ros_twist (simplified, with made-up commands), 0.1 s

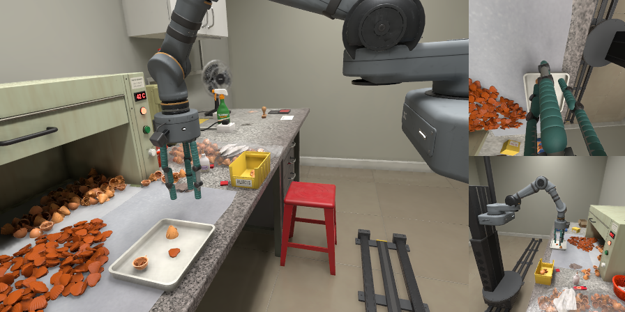R 621 -9 858, 0 0 -100, -71 -70 0, 55. Base. Camera 269 562 1163, 34 -88 -32, -94 -33 -7

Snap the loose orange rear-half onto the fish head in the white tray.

twist: {linear: {x: 0.047, y: 0.176, z: -0.077}, angular: {x: 0.01, y: 0.05, z: 0.67}}
gripper: {position: 0.055}
cmd_vel: {linear: {x: 0.000, y: 0.000}, angular: {z: 0.00}}
